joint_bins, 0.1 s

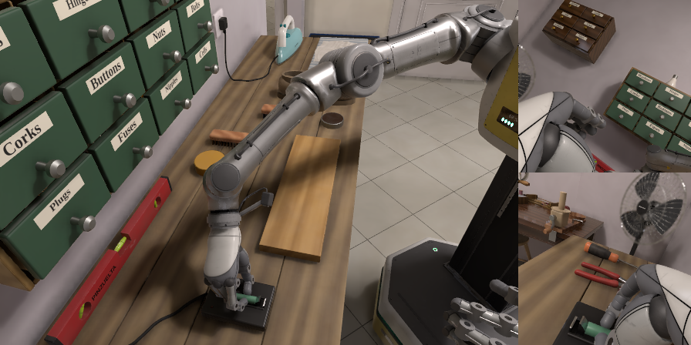R joints 97 16 -135 30 -158 -47 -54, 811 -9 28, -16 31 -94, 67 73 13, 0, tips 18 39 121, 19 63 123, 7 48 68, -11 47 60. L joints 36 91 -44 113 -126 -19 -79, 576 239 248, 22 -96 -18, -92 -14 -37, 104, tips 9 10 133, 25 -112 135, 7 -113 135, -11 -113 131. Torso joints 670. Camera 898 333 661, -28 -70 -66, -91 41 -6

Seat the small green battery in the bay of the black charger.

129 129 128 130 128 128 128 4 128 127 128 128 129 128 128 128 128 128 128 128 128 128 128 128 128 128 128 255 128 128 128 128 128 128 128 128 128 128 128 128 128
